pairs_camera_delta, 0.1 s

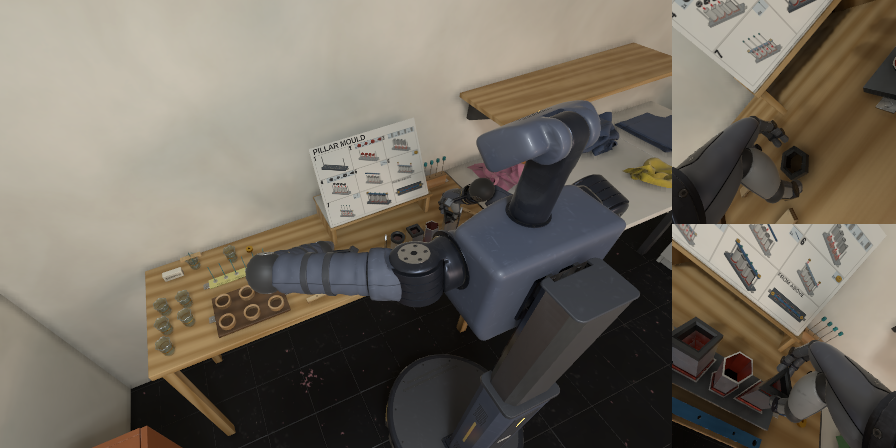R 408 -34 1313, 8 69 72, -37 -65 66, 35, tips 16 22 124, 25 72 125, 6 72 125, -10 43 56, -22 42 51. L -19 145 1326, 8 69 72, 4 72 -69, 61, tips 15 -9 124, 23 -85 125, 7 -84 125, -10 -40 66, -21 -39 60. Base. Camera 1097, -8 -69 -72

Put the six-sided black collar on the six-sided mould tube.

R: position x=+3 y=+8 z=+6 rotation rx=+0.2 ry=+0.8 rz=+0.1 grip=-14 thumb thumb_x=+1 thumb_y=+13 thumb_z=-3 index index_x=-2 index_y=-7 index_z=-2 middle middle_x=+1 middle_y=-5 middle_z=-2 ring ring_x=+0 ring_y=+0 ring_z=+0 little little_x=+0 little_y=+0 little_z=+0 | L: position x=+2 y=+11 z=+11 grip=-1 thumb thumb_x=+0 thumb_y=+0 thumb_z=+0 index index_x=+0 index_y=+0 index_z=+0 middle middle_x=+0 middle_y=+0 middle_z=+0 ring ring_x=+0 ring_y=+0 ring_z=+0 little little_x=+0 little_y=+0 little_z=+0 | base forward=+0 left=+0 turn_left=+0.0
